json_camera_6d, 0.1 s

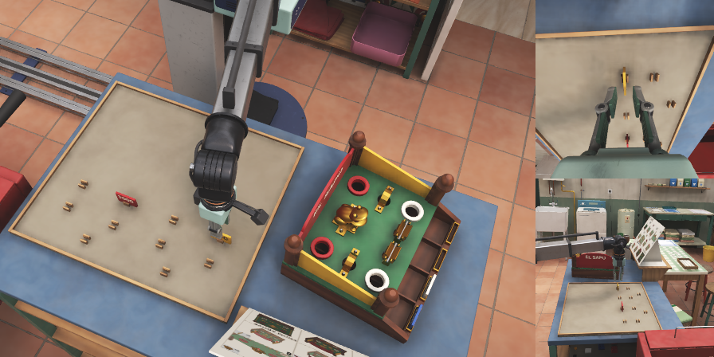R -103 101 1165, -4 50 86, -38 79 -48, 26. Base. Camera 1147, 4 -50 -86
{"arm": {"position": [-0.103, 0.101, 1.165], "rotation": [0.926, 0.343, -0.158, -0.375, 0.793, -0.480], "gripper": 0.026}, "base": [0.000, 0.000, 0.000]}

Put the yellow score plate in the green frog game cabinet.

{"arm": {"position": [-0.104, 0.104, 1.171], "rotation": [0.926, 0.344, -0.158, -0.376, 0.792, -0.481], "gripper": 0.026}, "base": [0.000, 0.000, 0.000]}
